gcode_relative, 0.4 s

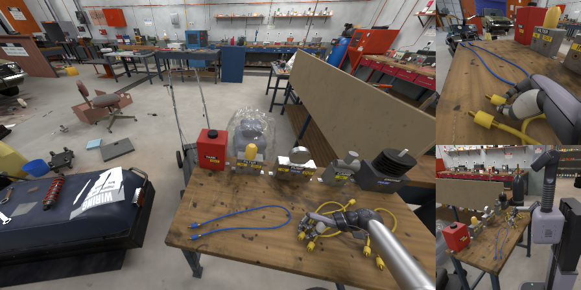R 265 -381 13, -29 65 -71, 92 39 -2, 3, tips 12 28 105, 13 51 105, 5 37 59, -9 34 53. Base. Camera 133 -22 618, 75 -17 -64, -22 -98 0

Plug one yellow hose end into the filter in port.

G91 G1 X0.0 Y0.0 Z0.0 A0.0 B0.0 C0.0 S0.0
M100 (middle) 0.1 0.1 -2.8
M100 (ring) 0.0 0.1 -1.4
